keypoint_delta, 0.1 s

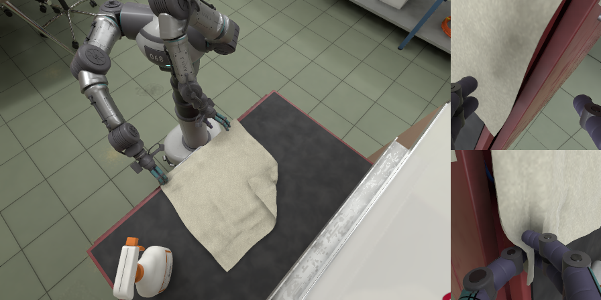R -184 695 223, 52 70 -49, 51 -71 -48, 0, tips 0 -1 97, 8 3 98, -8 5 98. L -16 691 411, 47 85 -21, -78 52 34, 64, tips 0 38 96, 8 -37 97, -8 -37 97. Camera 1609, 1 91 42, 100 -1 0

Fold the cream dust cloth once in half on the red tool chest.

R487504491504493492502491492t500517490i500487493m500485492 L500500500497502501504498498t500500500i500500500m500500500
